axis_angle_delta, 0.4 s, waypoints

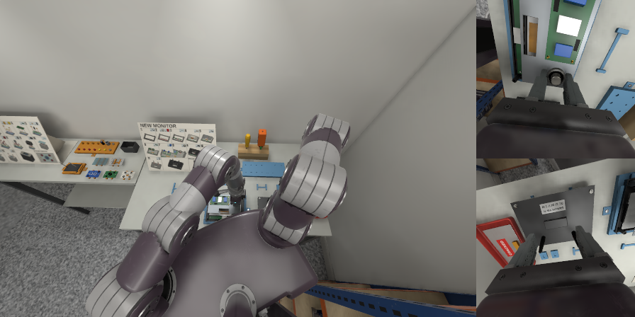R 163 -328 118, 0 0 -100, 44 90 0, 76. L 286 -148 71, 0 0 -100, 90 -44 0, 34. Base. Camera 5 -33 929, 50 -23 -84, -41 -91 0

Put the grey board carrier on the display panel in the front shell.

right position: 0.0 0.0 0.0
left position: -0.3 -0.3 0.0; rotation: -0.42 0.88 -0.22 0.2; gripper: 0.0
base: 0.0 0.0 0.0
